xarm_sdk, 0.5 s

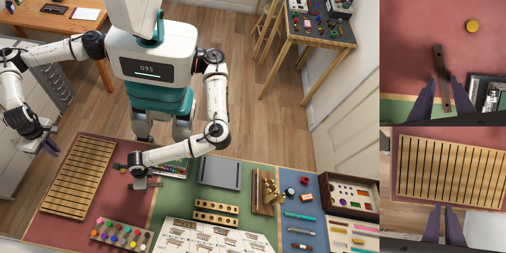R 433 -341 156, 0 0 -100, 100 -5 0, 10. L 461 30 27, 0 0 -100, -97 -23 0, 34. Base. Camera 743 226 1032, -53 -4 -85, -16 99 5
right.set_servo_cartesian([433.3, -340.9, 156.0, -180.0, 0.0, 87.4])
right.set_gripper_position(68)
left.set_servo_cartesian([461.5, 30.2, 26.8, 180.0, -0.1, -76.5])
left.set_gripper_position(223)
base.move(0.0, 0.0, 0.0)

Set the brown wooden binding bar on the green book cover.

right.set_servo_cartesian([433.2, -341.0, 156.0, -180.0, 0.0, 87.4])
left.set_servo_cartesian([461.0, 30.6, 13.2, 180.2, -0.1, -76.0])
